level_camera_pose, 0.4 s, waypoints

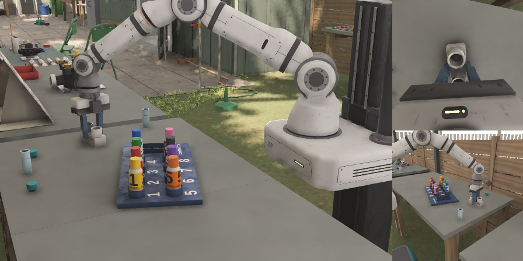R -332 512 1504, 1 100 0, 77 0 64, 39. Base. Camera 1383, 0 32 95, 100 1 0
R417628626501600500577500564039 B500500500

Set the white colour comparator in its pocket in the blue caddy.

R427619620501600500567500574034
